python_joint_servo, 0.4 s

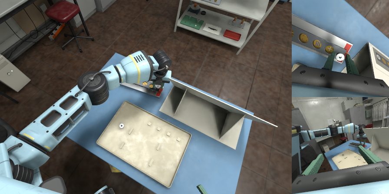R joints 67 42 -34 125 111 -46 142, 422 -40 289, 2 100 -7, 100 -2 -4, 110. L joints 111 33 -85 38 -95 83 54, 672 412 58, 0 0 -100, 75 -66 0, 33. Torso joints 347. Base. Camera 364 67 783, 26 39 -88, 84 -54 1
right.servo_j([1.168, 0.727, -0.591, 2.184, 1.942, -0.803, 2.482])
right.gripper.move(0.110)
left.servo_j([1.934, 0.574, -1.482, 0.659, -1.655, 1.443, 0.938])
left.gripper.move(0.033)
torso.move(0.347)
base.move(0.000, 0.000, 0.000)

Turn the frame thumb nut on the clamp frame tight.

left.servo_j([1.929, 0.574, -1.465, 0.661, -1.671, 1.447, 1.745])
